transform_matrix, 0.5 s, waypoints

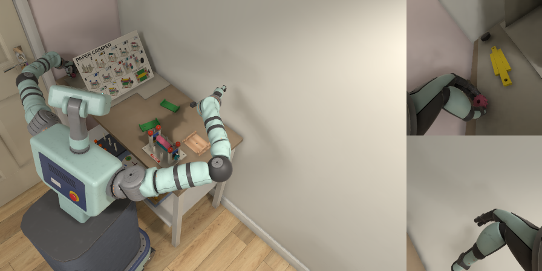R 648 -237 313, 47 7 -88, 87 13 48, 81, tips 13 -10 103, 18 89 104, 3 90 105. L 547 664 29, 2 -8 -100, -95 -32 0, 21, tips 13 -22 105, 20 -55 105, 6 -55 105. Base. Camera -327 -680 1363, 56 28 -78, 55 -83 9
right matrix: -0.150 0.868 0.473 0.648 0.989 0.133 0.069 -0.237 -0.003 0.478 -0.878 0.313; gripper: 0.081; thumb: 0.013 -0.010 0.103; index: 0.018 0.089 0.104; middle: 0.003 0.090 0.105
left matrix: 0.321 -0.947 0.024 0.547 -0.944 -0.322 -0.076 0.664 0.080 0.001 -0.997 0.029; gripper: 0.021; thumb: 0.013 -0.022 0.105; index: 0.020 -0.055 0.105; middle: 0.006 -0.055 0.105
base: 0.000 0.000 0.000

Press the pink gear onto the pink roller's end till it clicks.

right matrix: -0.150 0.868 0.473 0.647 0.989 0.132 0.070 -0.237 -0.001 0.479 -0.878 0.313
left matrix: 0.331 -0.943 -0.047 0.550 -0.943 -0.331 0.012 0.664 -0.027 0.041 -0.999 0.140; gripper: 0.006; thumb: 0.014 -0.035 0.101; index: 0.019 -0.048 0.103; middle: 0.005 -0.049 0.103
